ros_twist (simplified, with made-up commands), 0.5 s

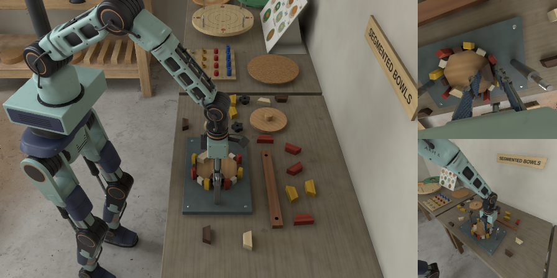R 575 -35 64, 1 0 -100, 28 -96 0, 39. Base. Camera 802 -863 1042, -21 69 -69, 96 29 0

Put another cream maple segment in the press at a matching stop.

twist: {linear: {x: -0.039, y: 0.021, z: 0.077}, angular: {x: 0.00, y: 0.00, z: -0.07}}
gripper: {position: 0.039}
cmd_vel: {linear: {x: 0.000, y: 0.000}, angular: {z: 0.000}}
